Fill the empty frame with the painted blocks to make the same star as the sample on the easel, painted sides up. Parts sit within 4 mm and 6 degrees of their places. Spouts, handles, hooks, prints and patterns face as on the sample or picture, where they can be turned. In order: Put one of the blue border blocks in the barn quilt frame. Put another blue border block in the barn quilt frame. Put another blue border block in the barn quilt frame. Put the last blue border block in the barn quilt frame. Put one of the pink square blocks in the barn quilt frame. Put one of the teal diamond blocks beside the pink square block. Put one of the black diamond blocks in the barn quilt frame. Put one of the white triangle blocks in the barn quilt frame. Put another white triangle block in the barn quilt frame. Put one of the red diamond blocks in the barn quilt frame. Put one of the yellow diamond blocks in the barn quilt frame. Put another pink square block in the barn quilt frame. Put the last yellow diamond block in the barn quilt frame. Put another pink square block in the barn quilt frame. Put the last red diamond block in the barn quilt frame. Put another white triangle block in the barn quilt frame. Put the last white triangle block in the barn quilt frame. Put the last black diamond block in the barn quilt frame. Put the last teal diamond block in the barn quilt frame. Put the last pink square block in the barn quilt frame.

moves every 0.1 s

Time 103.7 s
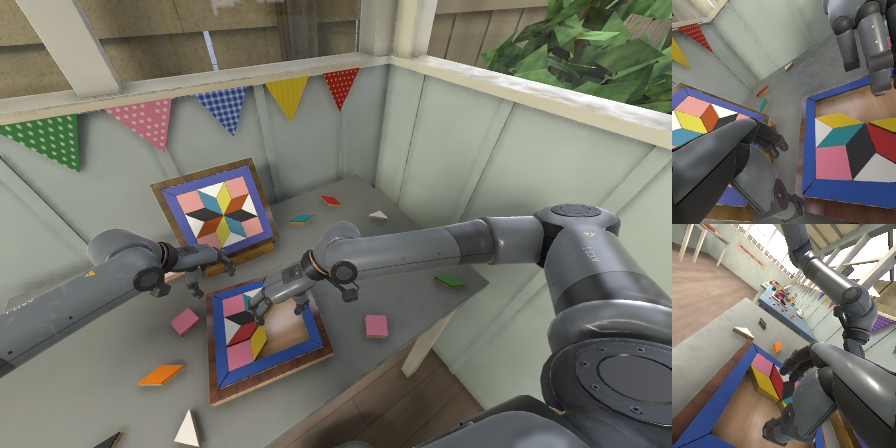C544 R476633315478597494407477472065t516506623i527587625m506588625r487540566e591569312 L430633337500600500441500419066t517495623i527412625m506411625r487460566e381573236

R546502522501509494500
R548502518501509494500
R549502512501509493500
R552503506501509493500
R551502499500509493500
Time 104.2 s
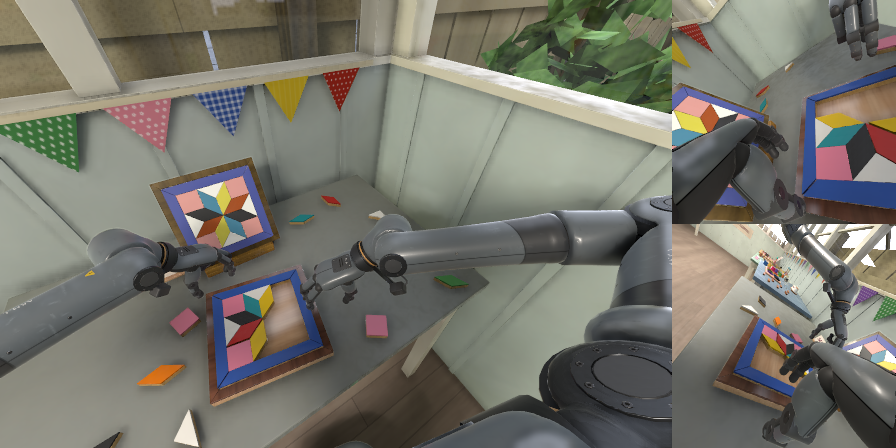C544 R503634322489599499401489488066t516505623i527588625m506588625r487540566e608557300 L430633337500600500441500419066t517495623i527412625m506411625r487460566e381573236

R551502494500509493500
R550504490500508494500
R546507487500508494500
R537517488500506495500
R524525491499504497500
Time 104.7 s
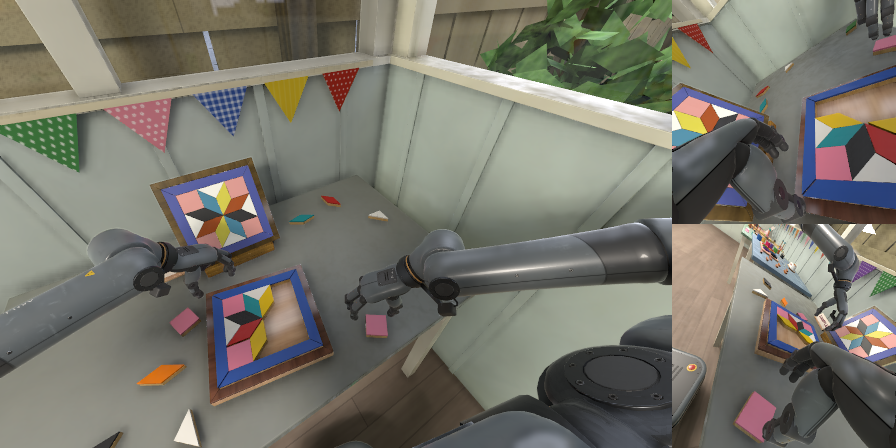C544 R526637317498600500400498502066t516505623i527588625m506588625r487540566e618543285 L430633337500600500441500419066t517495623i527412625m506411625r487460566e381573236

R513524496499502498500
R505517499
R500508500
R500503500
hold
